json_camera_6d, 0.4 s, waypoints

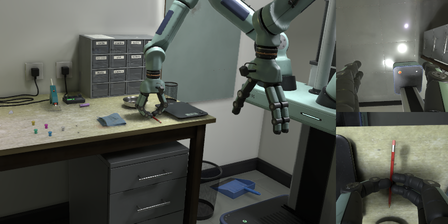R -75 19 1723, -6 95 29, -88 9 -46, 0, tips 0 -14 158, 15 9 160, -15 9 160. L 265 15 1142, -6 95 29, -53 -28 80, 152, tips 0 92 177, 15 -91 178, -15 -91 178. Camera 532, 6 -95 -29
{"right": {"position": [-0.075, 0.019, 1.723], "rotation": [0.469, 0.287, -0.835, -0.881, 0.088, -0.464], "gripper": 0.000, "thumb": [0.000, -0.014, 0.158], "index": [0.015, 0.009, 0.160], "middle": [-0.015, 0.009, 0.160]}, "left": {"position": [0.265, 0.015, 1.142], "rotation": [-0.843, 0.106, -0.528, -0.535, -0.281, 0.797], "gripper": 0.152, "thumb": [0.000, 0.092, 0.177], "index": [0.015, -0.091, 0.178], "middle": [-0.015, -0.091, 0.178]}}

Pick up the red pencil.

{"right": {"position": [-0.064, 0.022, 1.699], "rotation": [0.469, 0.286, -0.836, -0.881, 0.088, -0.464], "gripper": 0.000, "thumb": [0.000, -0.010, 0.157], "index": [0.015, 0.007, 0.159], "middle": [-0.015, 0.006, 0.159]}, "left": {"position": [0.264, 0.015, 1.142], "rotation": [-0.842, 0.106, -0.528, -0.535, -0.280, 0.797], "gripper": 0.152, "thumb": [0.000, 0.092, 0.177], "index": [0.015, -0.091, 0.178], "middle": [-0.015, -0.091, 0.178]}}
